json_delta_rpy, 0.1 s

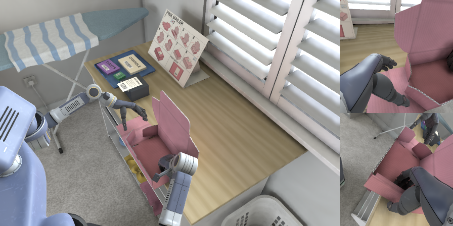R 477 -11 779, 0 -4 -100, 2 100 -4, 44, tips 15 16 125, 21 74 125, 4 76 125, -13 78 122, -28 79 109. L 480 281 827, 2 -66 -75, -100 0 -4, 91, tips 15 6 125, 21 -100 126, 4 -100 125, -13 -100 122, -28 -100 104. Base. Camera 182 -528 1773, 36 59 -72, 85 -52 -1

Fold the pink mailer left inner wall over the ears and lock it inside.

{"right": {"grip": 0.54}}
